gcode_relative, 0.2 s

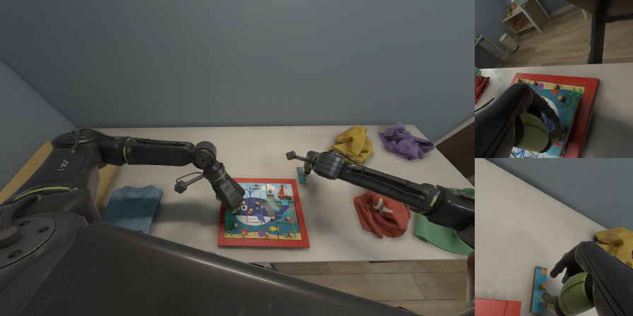R 492 -171 45, 0 -1 -100, 99 -14 0, 14, tips 15 26 124, 15 68 126, 6 43 74, -10 41 66, -22 39 59. L 265 92 55, 0 3 -100, 50 87 2, 0, tips 15 -36 125, 16 -59 126, 7 -44 71, -10 -41 62, -22 -40 56. Base. Camera 94 18 605, 57 14 -81, 24 -97 0

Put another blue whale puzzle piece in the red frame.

T2 G91 G1 X1.6 Y-0.6 Z-3.0 A-0.6 B2.3 C-2.1 S0.0
